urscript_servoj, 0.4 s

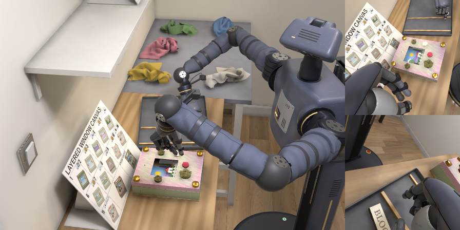R joints 95 79 -119 102 127 -67 -100, 376 -352 35, 1 1 -100, -29 96 1, 26, tips 17 27 106, 15 93 127, 6 44 74, -10 40 66, -21 39 59. L joints 107 39 -82 75 117 -97 -13, 529 191 345, -36 14 -92, -45 84 30, 4, tips 15 -37 125, 24 -56 125, 6 -56 125, -10 -40 67, -22 -39 60. Torso joints 656. Base. Camera 664 1133 1165, -10 -80 -59, -99 14 -2
servoj([1.6667, 1.3717, -2.0832, 1.7768, 2.2148, -1.1703, -1.7497]) # right
rq_move(186) # right
set_thumb([0.017, 0.027, 0.106]) # right
set_index([0.015, 0.093, 0.127]) # right
set_middle([0.006, 0.044, 0.074]) # right
set_ring([-0.010, 0.040, 0.066]) # right
set_little([-0.021, 0.039, 0.059]) # right
servoj([1.8660, 0.6893, -1.4302, 1.3020, 2.0455, -1.6962, -0.2246]) # left
rq_move(244) # left
set_thumb([0.015, -0.037, 0.125]) # left
set_index([0.024, -0.056, 0.125]) # left
set_middle([0.006, -0.056, 0.125]) # left
set_ring([-0.010, -0.040, 0.067]) # left
set_little([-0.022, -0.039, 0.060]) # left
set_torso([0.656])
set_base([0.000, 0.000, 0.0000])

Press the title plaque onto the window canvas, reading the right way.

servoj([1.6368, 1.3322, -2.0724, 1.6927, 2.1896, -1.3167, -1.9685]) # right
set_thumb([0.017, 0.028, 0.106]) # right
set_middle([0.006, 0.044, 0.075]) # right
set_ring([-0.010, 0.039, 0.066]) # right
set_little([-0.021, 0.039, 0.060]) # right
set_index([0.024, -0.057, 0.125]) # left
set_little([-0.021, -0.039, 0.060]) # left
set_base([0.000, 0.000, 0.0003])
